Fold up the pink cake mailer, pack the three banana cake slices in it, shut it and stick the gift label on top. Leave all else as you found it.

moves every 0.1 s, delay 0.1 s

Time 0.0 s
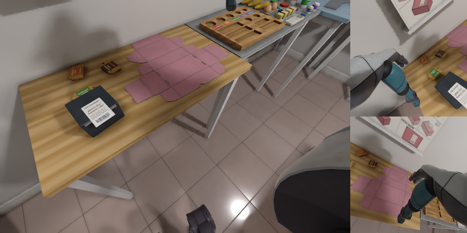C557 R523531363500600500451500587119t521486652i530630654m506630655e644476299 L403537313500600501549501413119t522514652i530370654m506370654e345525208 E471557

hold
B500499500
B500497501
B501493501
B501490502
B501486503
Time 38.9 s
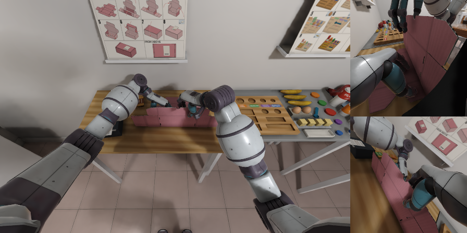C552 R513639368488598518442479579039t521529653i530588654m506588655e588648261 L480672383508589454400508499070t522487654i530397655m505397655e414619307 E500552

R501504464513494511500t501499500e517507433 L488472490502490502500e465506477
R500502476509496507500e510503455 L481455484503487502500t496502500m501500500
R499500486505498504500 L476449478503486502500t509498501
R500508483505498505500 L471460471502486503500t512497501m501499499
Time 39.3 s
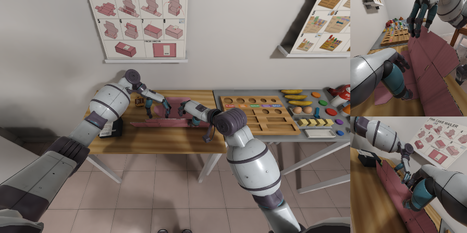C552 R513639356475592532441460570040t522528653i530588654m506588655e595651237 L475658378511591459401505485073t509491652i530397655m505398655e403621299 E500552

R502514472508496508500 L469465469502486503500t510497501m501499499
R504516464511496510500 L467466467501486503500
R504516463511496510500 L467465465501485502500
R502521466509497509500 L466466464502486502500
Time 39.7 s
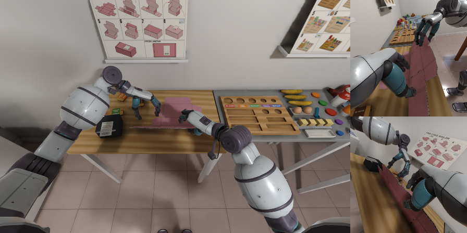C552 R513643345464584540443446562040t522528653i530588654m506588655e601649219 L462643366514593465406501466070t521488653i530397655m506397654e383621284 E500552

R501525470507499507500 L468469467502487503500
R501530474505500505500e520483466 L480481479500491502500
R501531477504500504500e521483476 L492494492
R501534481502499503500e523483486
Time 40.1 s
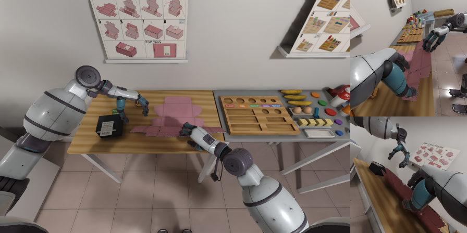C552 R514652335456576547447435555040t522528653i530588654m506588655e611642202 L452632356516594471412500452070t521487653i530397655m506397654e368616269 E500552

R501534483501499502500
R500533484501500501500
R500534482
R502532480
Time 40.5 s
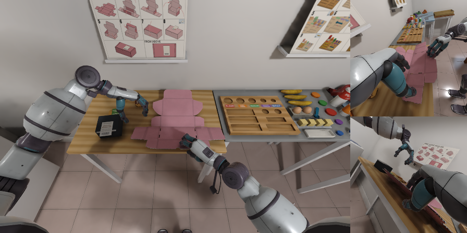C552 R513665327454574549449433553040t522528653i530588654m506588655e620636198 L452633355516594470412499452070t521487653i530397655m506397654e367616268 E500552

R504527480
R504517486
hold
R500502500
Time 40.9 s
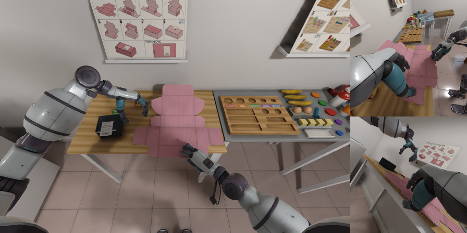C552 R515674321454574549449432553040t522528653i530588654m506588655e628630198 L452633355516594470412499452070t521487653i530397655m506397654e367616269 E500552

R499501500
hold
hold
R500501499
hold
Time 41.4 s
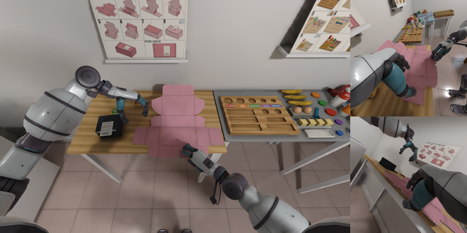C552 R515674321454574549449433553040t522528653i530588654m506588655e628630199 L452633355516594470412499452070t521487653i530397655m506397654e367616269 E500552

R500501499
hold
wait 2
Re496502496
Re492504493
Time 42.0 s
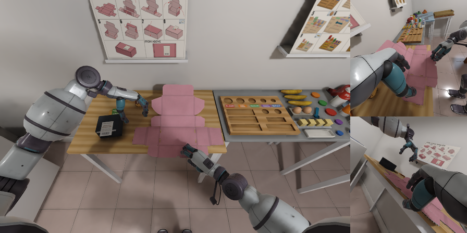C552 R515674321454574549449433553040t522528653i530588654m506588655e628630199 L452633355516594470412499452070t521487653i530397655m506397654e367616269 E500552

Re489506490
Re486508487
Re481510483
Re474512480
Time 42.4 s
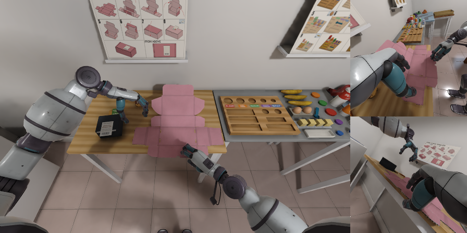C552 R515674320454574549449433553040t522528653i530588654m506588655e624632195 L452633355516594469412499452070t521487653i530397655m506397654e367616268 E500552

Re468514476
Re461516474
R500501499e456516474
Re452516475
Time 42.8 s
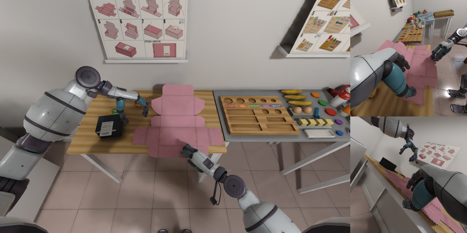C552 R515674320453574549449433553040t522528653i530588654m506588655e612637186 L452633355516594469412499452070t521487653i530397655m506397654e367616268 E500552

Re454513479
hold
Re489503496
hold
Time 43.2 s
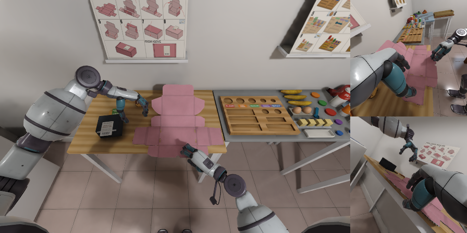C552 R515674321454574549449432553040t522528653i530588654m506588655e597642179 L452633356516594470412500452070t521487653i530397655m506397654e368616269 E500552

hold
hold
R511495494495501495500e500497494 L500508499501493500500
R522490489489501491500e494497487 L501517499502486501500
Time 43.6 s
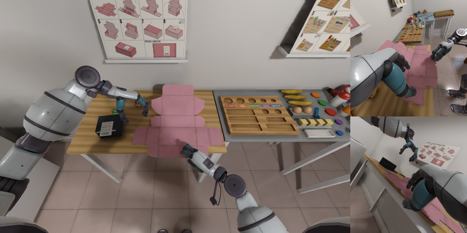C552 R515674320454574549448433553040t522528653i530588654m506588655e596642178 L452633355516594470413499451070t521487653i530397655m506397654e367616269 E500552

R529484494486503488500 L502521498502482502500
R529480503486505488500 L502520498502481502500
R530478510485506487500 L502522499502481501500
R530478513485506488500e488515528 L502524500503481501500
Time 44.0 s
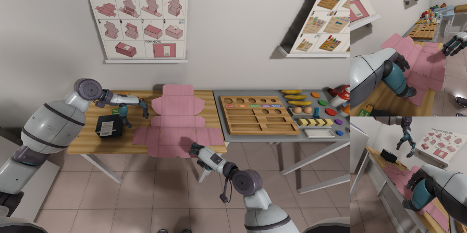C552 R527668318469588535442453567040t522528653i530588654m506588655e591643176 L453641355521595476428499431070t521487653i530397655m506397654e366619260 E500552

R530481520484505492500e498516543 L502523500503481502500
R529485528483505497500e508515556 L502522499503481502500
R528489536482504501500e515513567 L502522498502481502500
R526490542482504503500e516510572 L503522499503481502500
